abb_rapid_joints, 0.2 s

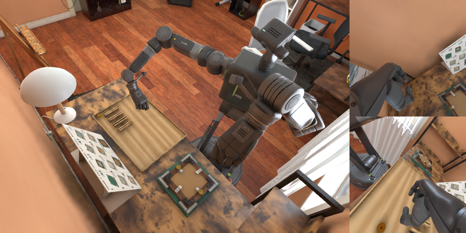R joints 68 95 -96 84 137 -66 -109, 276 -523 98, 1 0 -100, 23 97 0, 20, tips 17 23 107, 17 71 108, 7 44 74, -10 40 66, -21 39 59. L joints 121 -1 -56 33 65 -98 18, 580 34 621, 0 0 -100, -97 25 0, 6, tips 17 -32 106, 18 -62 108, 6 -43 74, -10 -41 66, -22 -39 59. Torso joints 320. Base. Camera 893 35 1145, -53 -27 -81, -56 82 8
T_ROB_R: MoveAbsJ [67.6,94.7,-96.3,84.1,137.0,-65.7,-108.6], vmax, fine, tool0;
T_ROB_R: g_MoveTo 19.6;
T_ROB_R: Set_thumb [16.6,22.8,106.7];
T_ROB_R: Set_index [17.0,71.1,107.7];
T_ROB_R: Set_middle [6.5,43.7,73.8];
T_ROB_R: Set_ring [-9.9,40.0,66.0];
T_ROB_R: Set_little [-21.5,38.7,59.5];
T_ROB_L: MoveAbsJ [121.2,-0.7,-55.7,32.9,64.7,-98.1,17.7], vmax, fine, tool0;
T_ROB_L: g_MoveTo 5.7;
T_ROB_L: Set_thumb [17.2,-32.0,106.1];
T_ROB_L: Set_index [17.7,-62.1,108.4];
T_ROB_L: Set_middle [6.5,-43.4,74.3];
T_ROB_L: Set_ring [-9.7,-40.5,66.3];
T_ROB_L: Set_little [-21.7,-38.6,59.3];
Set_torso [320.1];
Set_base [0.0,0.0,0.0];

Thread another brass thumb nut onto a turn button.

T_ROB_R: MoveAbsJ [65.8,90.7,-97.1,70.2,138.0,-76.6,-123.4], vmax, fine, tool0;
T_ROB_R: g_MoveTo 19.8;
T_ROB_R: Set_thumb [16.6,23.0,106.0];
T_ROB_R: Set_index [16.8,70.2,107.6];
T_ROB_R: Set_middle [6.5,43.7,73.9];
T_ROB_R: Set_ring [-9.9,40.0,65.9];
T_ROB_R: Set_little [-21.2,38.6,59.5];
T_ROB_L: MoveAbsJ [121.2,-0.7,-55.7,32.8,64.7,-98.1,17.7], vmax, fine, tool0;
T_ROB_L: g_MoveTo 5.6;
T_ROB_L: Set_thumb [16.8,-32.0,106.6];
T_ROB_L: Set_index [17.4,-61.8,108.3];
T_ROB_L: Set_middle [6.5,-43.4,74.5];
T_ROB_L: Set_ring [-9.7,-40.6,66.2];
T_ROB_L: Set_little [-21.5,-38.6,59.3];
